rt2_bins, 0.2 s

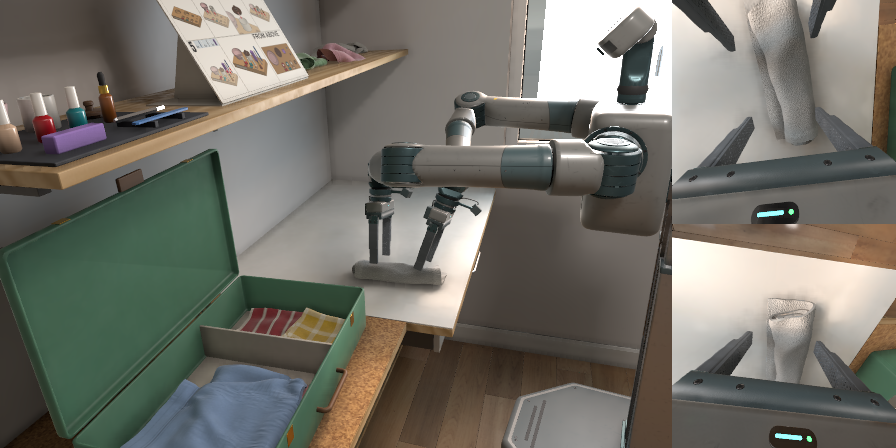R 524 134 49, 26 26 -93, -12 96 24, 113. L 657 150 52, -6 23 -97, -12 96 24, 112. Base. Camera 38 1424 738, 48 -79 -38, -87 -49 -7

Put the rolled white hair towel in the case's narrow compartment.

0 128 130 129 124 128 128 31 128 131 128 125 129 128 32 128 128 128
